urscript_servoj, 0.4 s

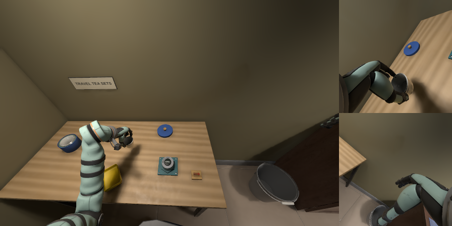R joints 46 126 -30 126 -94 56 -158, 424 -374 339, 0 0 -100, 100 0 0, 81, tips 13 -10 103, 18 89 104, 3 90 105. L joints 18 13 19 128 156 127 128, 446 310 119, 0 0 -100, -99 11 0, 31, tips 13 -9 105, 12 -68 105, 6 -37 53. Torso joints 205. Base. Camera 170 18 603, 72 17 -68, 20 -98 -4
servoj([0.7965, 2.2040, -0.5160, 2.2058, -1.6386, 0.9720, -2.7622]) # right
rq_move(0) # right
set_thumb([0.013, -0.010, 0.103]) # right
set_index([0.018, 0.089, 0.104]) # right
set_middle([0.003, 0.090, 0.105]) # right
servoj([0.3162, 0.2194, 0.3352, 2.2339, 2.7199, 2.2165, 2.2255]) # left
rq_move(157) # left
set_thumb([0.013, -0.009, 0.105]) # left
set_index([0.012, -0.068, 0.105]) # left
set_middle([0.006, -0.037, 0.053]) # left
set_torso([0.205])
set_base([0.000, 0.000, 0.0000])

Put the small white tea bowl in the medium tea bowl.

servoj([0.7972, 2.2048, -0.5151, 2.2055, -1.6377, 0.9733, -2.7633]) # right
servoj([0.3547, 0.2251, 0.6270, 2.1315, 2.6883, 2.2147, 2.1073]) # left
rq_move(205) # left
set_thumb([0.013, -0.027, 0.102]) # left
set_index([0.014, -0.050, 0.102]) # left
